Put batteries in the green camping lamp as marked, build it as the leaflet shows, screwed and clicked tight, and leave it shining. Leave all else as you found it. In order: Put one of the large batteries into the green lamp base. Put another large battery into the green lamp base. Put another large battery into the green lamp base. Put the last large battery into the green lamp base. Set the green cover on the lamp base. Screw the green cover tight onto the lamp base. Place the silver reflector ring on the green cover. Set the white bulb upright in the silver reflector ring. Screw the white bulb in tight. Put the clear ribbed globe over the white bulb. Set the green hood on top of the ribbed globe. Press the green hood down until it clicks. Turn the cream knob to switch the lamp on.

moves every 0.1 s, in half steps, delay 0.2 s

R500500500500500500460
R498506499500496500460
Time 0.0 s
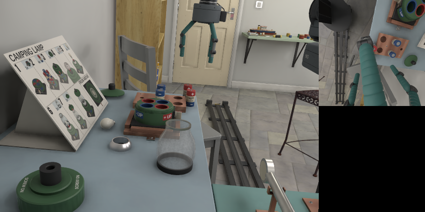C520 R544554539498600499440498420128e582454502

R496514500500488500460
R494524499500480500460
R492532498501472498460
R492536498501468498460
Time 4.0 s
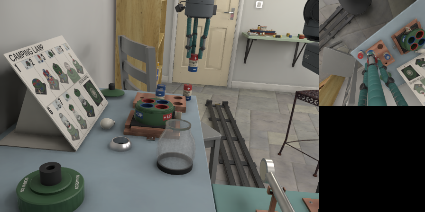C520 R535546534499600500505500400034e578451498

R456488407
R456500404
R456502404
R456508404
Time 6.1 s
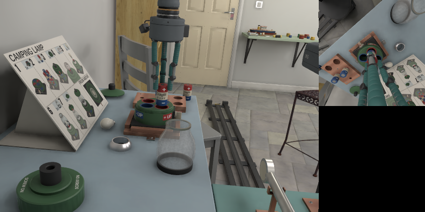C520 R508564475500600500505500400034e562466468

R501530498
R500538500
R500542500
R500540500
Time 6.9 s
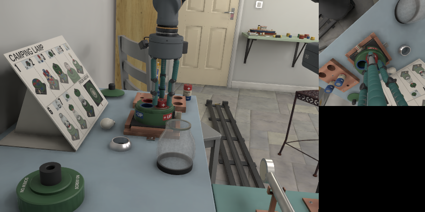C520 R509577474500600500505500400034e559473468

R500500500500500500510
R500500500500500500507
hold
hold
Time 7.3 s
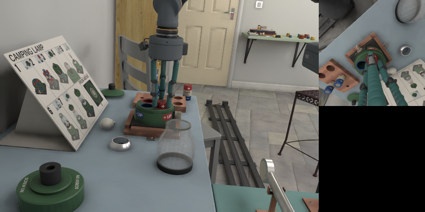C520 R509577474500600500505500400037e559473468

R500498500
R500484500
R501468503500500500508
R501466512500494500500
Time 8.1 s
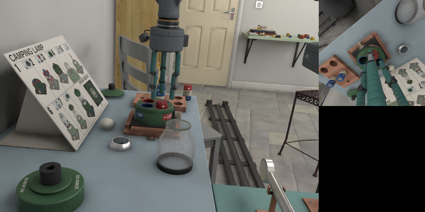C520 R509570478499600500513500401049e560468471

R497500562500464500500
R500500561500464500500
R500502561500464500500
R498506560500464500500
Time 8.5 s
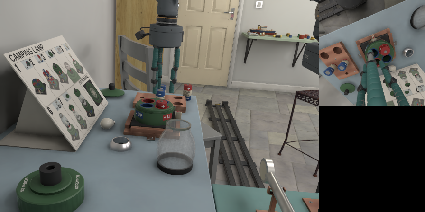C520 R508570491500600500539500408049e558469480

R498510560500466500500
R498512560500466500500
R499512558500464500500
R499514558500464500500
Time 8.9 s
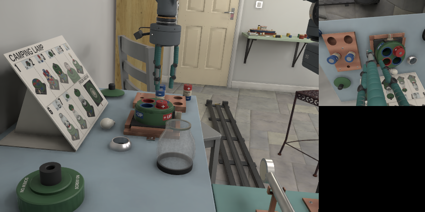C520 R508572505500600500562500422049e556470489

R499514558500464500500
R498514555500466500500
R498512551500470500500
R499510536502480501500
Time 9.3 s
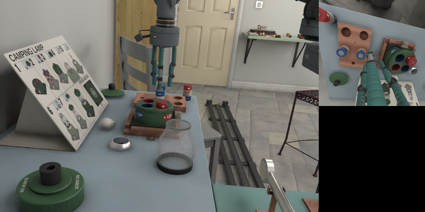C520 R508575518500600500581500442049e554473498

R499506520501488503500
R500502509
R500500504500498500500
R499500502
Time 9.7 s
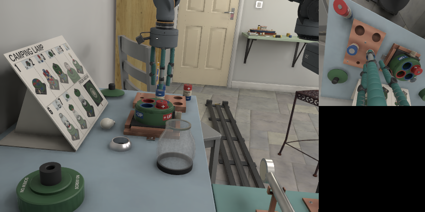C520 R507577524500600500589500454049e554474502

hold
hold
R502512501
R502526501
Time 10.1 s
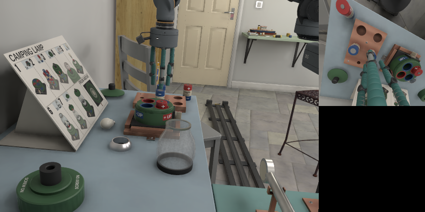C520 R507577525500600500589500454049e553474502

R499532502
R497530501
R500522500
R500512500500500500477
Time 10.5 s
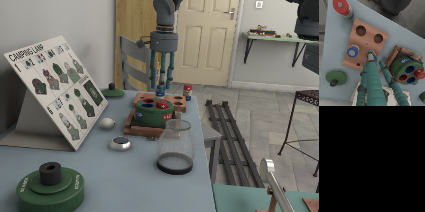C520 R507582525500600500589500454049e552478503

R500506500
R500504500
hold
hold
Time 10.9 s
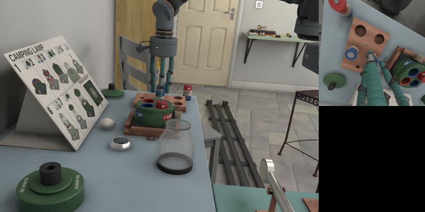C520 R507585525500600500589500454041e552479503

hold
hold
hold
R500484500
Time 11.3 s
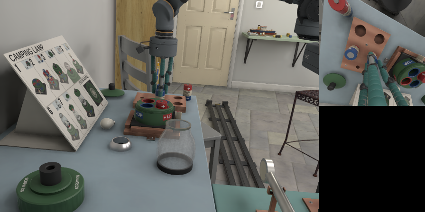C520 R507585525500600500589500454034e552479503

R501466498
R499452488
R494446472500498500500
R489444449
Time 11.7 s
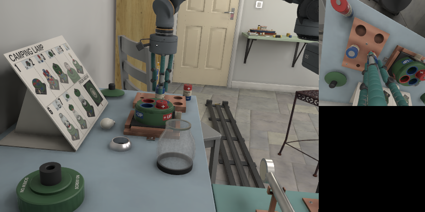C520 R507580525500600500589500454034e553475502

R486444429501496498500
R484446419501494498500
R484450415500496500500
R481458411498496499500e505488444
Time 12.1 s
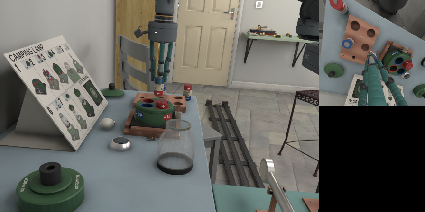C520 R505567512500600500590500456034e555467492

R481468408500496500500
R479482403500496500500
R481492404500496500500
R482500418500496500500
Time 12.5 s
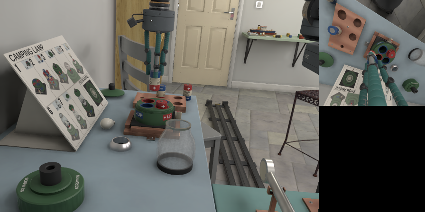C520 R500559490500600501591500459034e555465479

R486508436497496501500
R490516463
R497522485
R500522496
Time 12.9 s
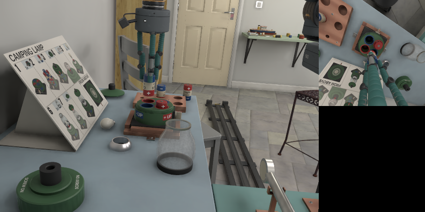C520 R497560475500600500592500462034e553468472

R500516500500500500500
R500510500
hold
R500502500
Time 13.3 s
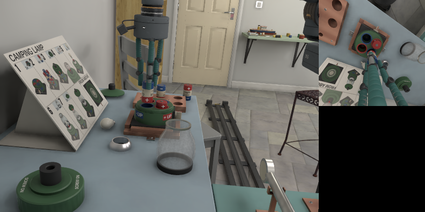C520 R497564475500600500592500462034e552470471

hold
hold
hold
R503510499
R503522499
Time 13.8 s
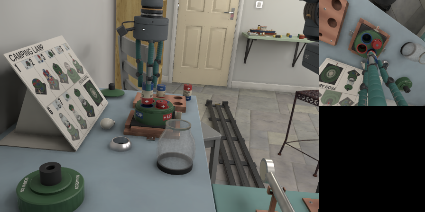C520 R497564475500600500592500462034e552470471

R502532501
R499536502
R499538502
R500536500
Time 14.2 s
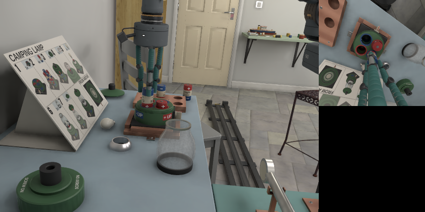C520 R497571475500600500592500462034e551473471

R500530500
R500522500
R500512500
hold
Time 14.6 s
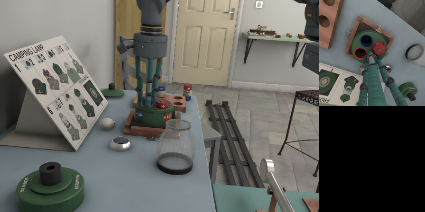C520 R497578475500600500592500462034e550477471

hold
R500500500500500500510
R500500500500500500508
hold
hold
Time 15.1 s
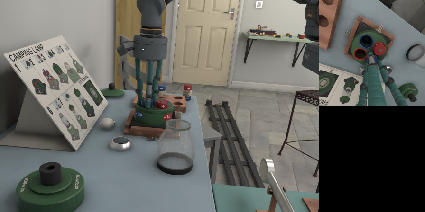C520 R497578475500600500592500462037e549477471

R500490500
R500474500
R502462508500496500507
R506456523500494500500
